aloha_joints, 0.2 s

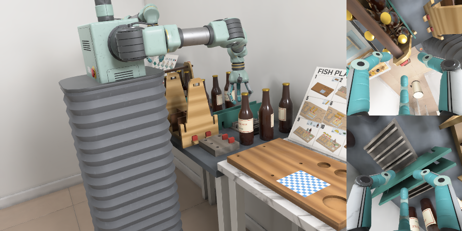R joints 91 9 -114 64 -103 84 94, 585 -62 136, -3 -4 -100, -42 91 -3, 42, tips 0 -29 147, 25 14 147, -25 15 147. L joints 105 70 -85 130 -116 124 -71, 347 320 348, 0 -3 -100, 0 -100 3, 63, tips 0 39 147, 34 -20 147, -34 -20 147. Torso joints 495. Base. Camera -257 -1132 538, 39 86 -31, 89 -44 -11
[1.841, 1.220, -1.483, 2.267, -2.026, 2.170, -1.245, 0.44, 0.000, 0.039, 0.147, 0.034, -0.020, 0.147, -0.034, -0.020, 0.147, 1.581, 0.151, -1.997, 1.115, -1.797, 1.473, 1.634, 0.30, 0.000, -0.029, 0.147, 0.025, 0.014, 0.147, -0.025, 0.015, 0.147, 0.495, 0.000, 0.000, 0.000]

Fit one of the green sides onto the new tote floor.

[1.841, 1.220, -1.483, 2.267, -2.026, 2.170, -1.246, 0.44, 0.000, 0.040, 0.146, 0.035, -0.020, 0.147, -0.035, -0.020, 0.147, 1.553, 0.141, -1.976, 1.079, -1.811, 1.452, 1.819, 0.30, 0.000, -0.029, 0.147, 0.025, 0.014, 0.147, -0.025, 0.015, 0.147, 0.495, 0.000, 0.000, 0.000]
